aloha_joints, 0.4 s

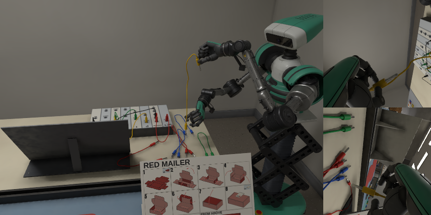R joints 43 12 -49 93 43 -40 -78, 574 126 144, 85 24 -46, -26 96 2, 18, tips 16 24 106, 17 70 106, 6 44 73, -10 40 65, -21 39 59. L joints 78 46 -29 110 76 -72 -60, 551 151 496, 90 0 -44, 0 100 0, 2, tips 18 -34 107, 18 -57 109, 7 -45 63, -10 -43 56, -22 -42 50. Torso joints 264. Base. Camera 766 1375 924, -4 -88 -48, -100 4 0
[1.369, 0.811, -0.501, 1.927, 1.320, -1.252, -1.050, 0.02, 0.018, -0.034, 0.107, 0.018, -0.057, 0.109, 0.007, -0.045, 0.063, -0.010, -0.043, 0.056, -0.022, -0.042, 0.050, 0.758, 0.210, -0.852, 1.625, 0.743, -0.694, -1.359, 0.19, 0.016, 0.024, 0.106, 0.017, 0.070, 0.106, 0.006, 0.044, 0.073, -0.010, 0.040, 0.065, -0.021, 0.039, 0.059, 0.264, 0.000, 0.000, 0.000]

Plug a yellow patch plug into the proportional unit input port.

[1.366, 0.812, -0.501, 1.929, 1.320, -1.251, -1.050, 0.00, 0.019, -0.052, 0.096, 0.022, -0.040, 0.097, 0.007, -0.045, 0.063, -0.010, -0.042, 0.056, -0.022, -0.042, 0.050, 0.790, 0.220, -0.909, 1.564, 0.763, -0.626, -1.357, 0.23, 0.016, 0.021, 0.107, 0.017, 0.072, 0.108, 0.006, 0.044, 0.074, -0.010, 0.040, 0.066, -0.021, 0.039, 0.060, 0.264, 0.000, 0.000, 0.000]
